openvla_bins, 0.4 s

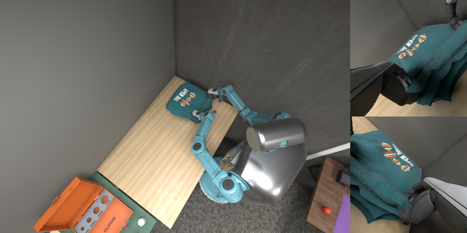R 312 -167 1529, 1 43 90, -79 -55 27, 31, tips 15 24 124, 21 71 125, 4 69 125. L 177 12 1446, 2 42 91, 75 60 -29, 27, tips 15 -25 125, 21 -69 126, 4 -66 125. Base. Camera 1385, -2 -42 -91

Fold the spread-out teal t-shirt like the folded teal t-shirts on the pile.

128 128 128 128 128 128 52 128 132 128 128 126 128 128 123 128 128 128 128 128 128 128 29 128 123 127 128 133 128 128 133 128 128 128 128
